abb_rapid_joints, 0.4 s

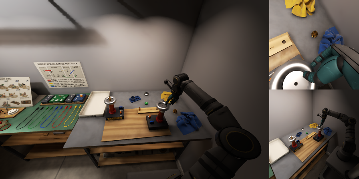R joints 72 55 98 83 -61 96 90, 482 -111 1062, -7 52 -85, 29 -81 -52, 8, tips 16 25 104, 13 53 105, 5 37 53. Torso joints 521. Base. Head -3 34. Camera 28 153 1512, 82 -5 -56, -6 -100 0
MoveAbsJ [72.0,54.6,98.3,82.8,-60.9,95.6,89.9], vmax, fine, tool0;
g_MoveTo 7.9;
Set_thumb [16.0,24.9,103.5];
Set_index [12.7,53.5,104.9];
Set_middle [5.3,37.4,53.1];
Set_torso [521.1];
Set_base [0.0,0.0,0.0];
Set_head [-3.4,34.3];

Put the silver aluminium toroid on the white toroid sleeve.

MoveAbsJ [74.9,54.9,99.3,86.6,-61.6,92.7,90.8], vmax, fine, tool0;
g_MoveTo 0.0;
Set_thumb [16.0,41.9,98.5];
Set_index [15.4,36.3,98.2];
Set_middle [5.2,37.0,53.4];
Set_head [-3.5,34.3];
